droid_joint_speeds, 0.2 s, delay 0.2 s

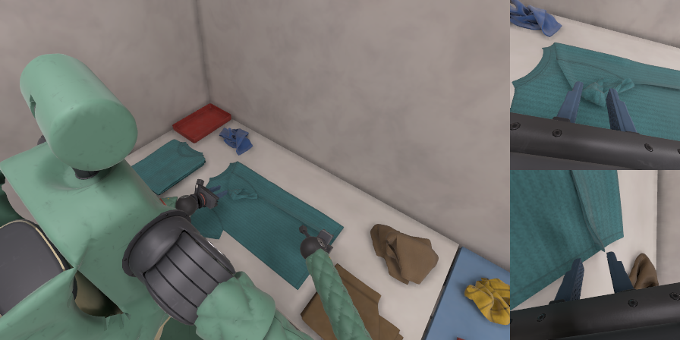R joints 15 58 -53 120 2 -57 -20, 634 -313 59, 71 0 -70, 70 0 71, 35. L joints -19 36 -32 131 -40 -51 65, 512 195 100, 93 0 -37, 0 -100 0, 35. Torso joints 866. Base. Camera -3 -470 1124, 51 45 -73, 66 -75 0

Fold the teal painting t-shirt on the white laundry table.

[0.09, 0.00, -0.02, -0.01, 0.24, -0.05, -0.11, 0.69, 0.20, 0.24, -0.17, 0.03, 0.34, -0.10, -0.29, 0.68, -0.004, 0.000, 0.000, 0.00]
